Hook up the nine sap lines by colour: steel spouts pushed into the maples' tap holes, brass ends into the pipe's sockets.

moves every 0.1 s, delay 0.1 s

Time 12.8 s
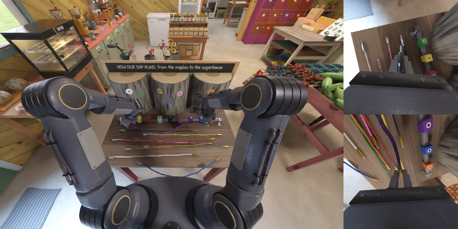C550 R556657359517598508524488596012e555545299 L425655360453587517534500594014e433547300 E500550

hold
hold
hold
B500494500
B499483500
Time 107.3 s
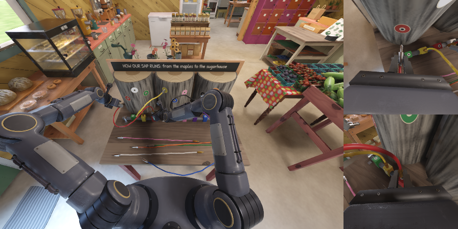C550 R464666395443552563574499567012e543578328 L409649396518587546593499464014e389574294 E500550

Re500504502
hold
hold
R501499499500501500500
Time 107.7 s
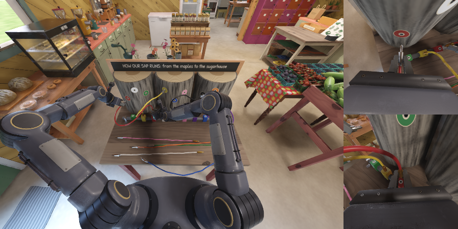C550 R463666398442550564575500567012e543580329 L410650399518587547593500464014e390575297 E500550

hold
hold
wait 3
R502499499 L502498499
hold
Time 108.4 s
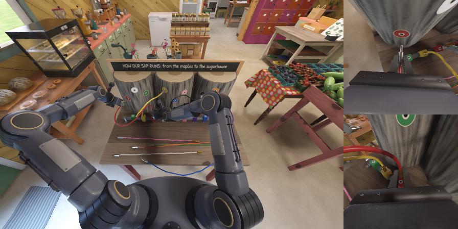C550 R463666398443551565575500566012e542580329 L410650399518587547593500464014e390575297 E500550

hold
hold
R500504497
R499510495501499500500
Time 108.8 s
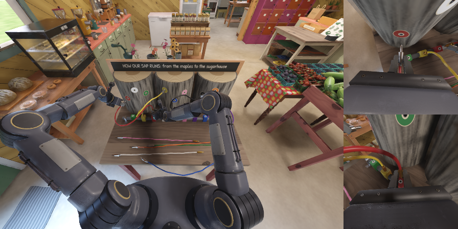C550 R463666398443550565575500566012e542580329 L410650399518587547593500464014e390575297 E500550

R499514495
R500513497
R501512499500500501500
R502512499
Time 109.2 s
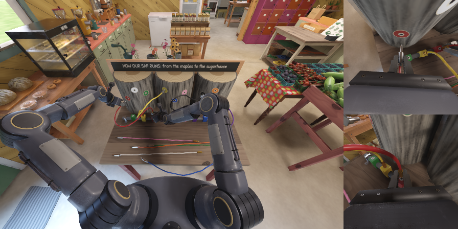C550 R463671396443550565575499567012e542584331 L410650399518587547593500464014e390575297 E500550

R502512499
R501513498499500499500
R503516497497500498500
R504521496495499497500
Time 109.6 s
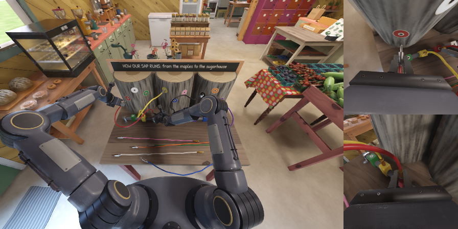C550 R462675397442549565575499567012e543588333 L410650399518587547593500464014e390575297 E500550

R505523494494499496500
R505527494493500496500
R505527494
R505522494494500496500
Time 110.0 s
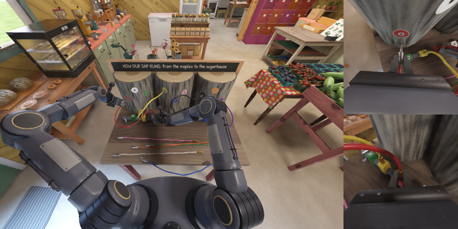C550 R462677398442550564574500567012e543591334 L410650399518587547593500464014e390575298 E500550

hold
hold
R503510497497499498500
R501500499500499500500
R501498500
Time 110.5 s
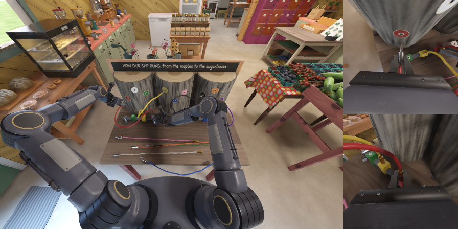C550 R463677397442550564574500567012e544591334 L410650399518587547593500464014e390575298 E500550

R501498500500500500514 L502497499
L502497504
R501499500 L503498510
L505499513
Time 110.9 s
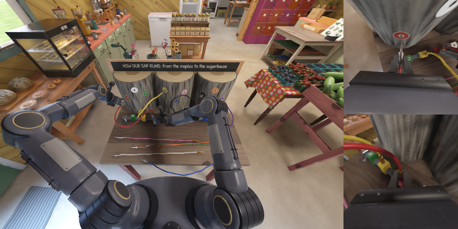C550 R463677397441550564574500567012e544591333 L410650400518587547593500464014e390575298 E500550

R502499499 L505498513
R504498496 L506499511
R506495493 L505499510
R509491489 L506499511
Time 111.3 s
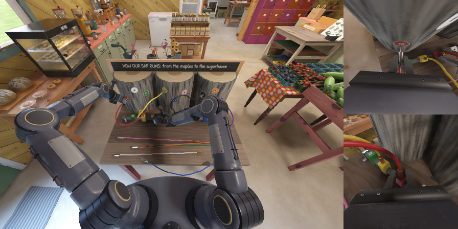C550 R463677396442550564574500567026e545590333 L412650406518587547593500464014e392578302 E500550

R512489486500500500497 L506499512
R511486489 L509497513502500499500
R508484492 L511496514504501499500
R507477492e503479491 L512495514505501498500
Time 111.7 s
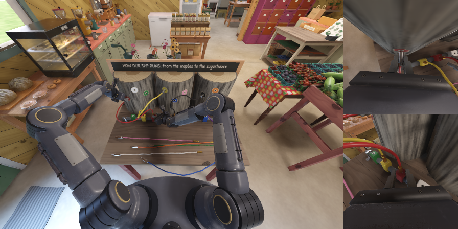C550 R467672392442550564574500567026e549585332 L413650410518587547593500464014e395580307 E500550

R509469490e505470486 L513494515505501498500
R512460488e508464481 L512493512
R514458488
R513462489
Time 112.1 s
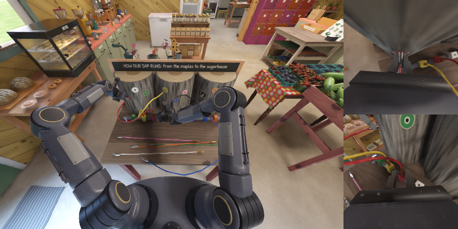C550 R472658388442549564574500567023e552573327 L415650413518586548593500464014e396581309 E500550

R511466489
R507476492
R505484495
R504492498
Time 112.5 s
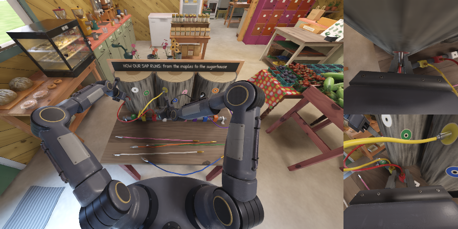C550 R475644384442550564574500567023e557560317 L414650413518586547593500464014e396581309 E500550

hold
L513493513
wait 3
R502501502
R502501503
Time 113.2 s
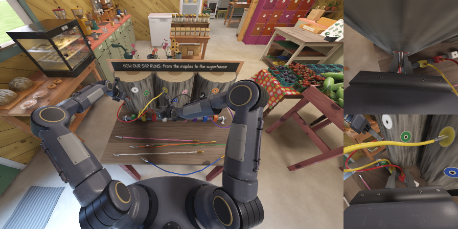C550 R476644384442550564574500567023e558560317 L414650412518586547593500464014e396581309 E500550

R502501502
hold
hold
R503500498499499499500 L507496505503501499500
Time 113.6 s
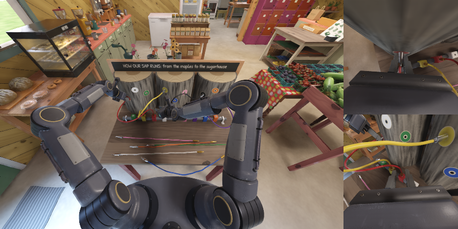C550 R476644384442550564574500567023e558560317 L414650412518586547593500464014e396581309 E500550

R505500495499498498500 L501498498501500500500
R506499490498497497500 L501498497500500500500
R507499485497496497500 L502499498500500500512
R508497481496495496500
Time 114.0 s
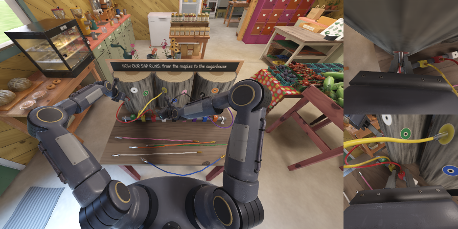C550 R477644381441553561572499570023e558558315 L413650411517586547594501465014e395580307 E500550

R510498479496493494500 L503498499
R511497477496492493500
R512498475495492493500
R513498474495492493500 L500495497e497503499
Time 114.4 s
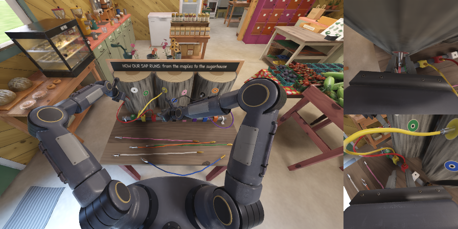C550 R481644372441562552564498576023e561554309 L414650411517586547594501465026e395580307 E500550

R512499475495492493500 L499492495500500500497
R512498475495492493500 L498487492
R513498475496492493500 L498481490
R513498476496491493500 L496473485
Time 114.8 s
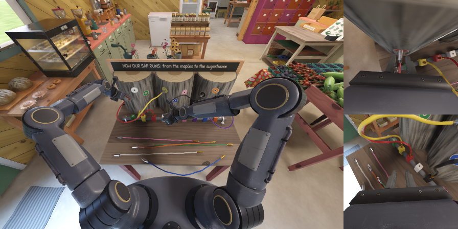C550 R486643361442572539554497584023e566548301 L413645408517586547594501465023e394578304 E500550

R513498475496491492500 L493464479
R513498475496491492500e508494488 L492456475
R513498475496491493500 L491452473
R514499476496492493500 L492455470500498500500
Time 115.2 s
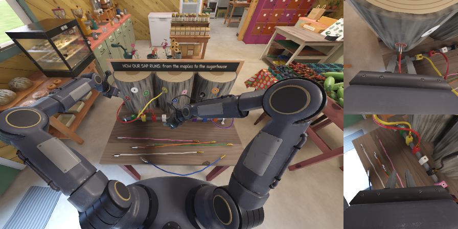C550 R491643352446579529543497590023e568546297 L410631401517586548594501465023e393570297 E500550

R513498476497491493500 L492458467499494500500
R513500477498491492500 L494472466499488501500
R515502480498492491500 L496484466498483501500
R516505483498493491500 L498495468498481502500
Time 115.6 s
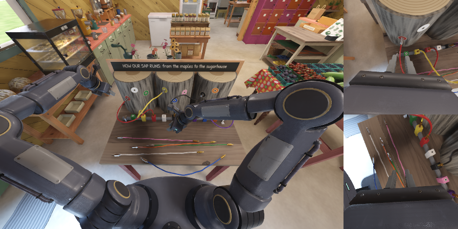C550 R496643343452586519531496595023e571543292 L406616387510587549597501477023e396557283 E500550

R517507486498494491500 L498498471498481502500
R518510489498495490500 L499500471499482502500
R518512491499495489500 L499500470499482502500
R517514493499496488500 L498501471498481503500
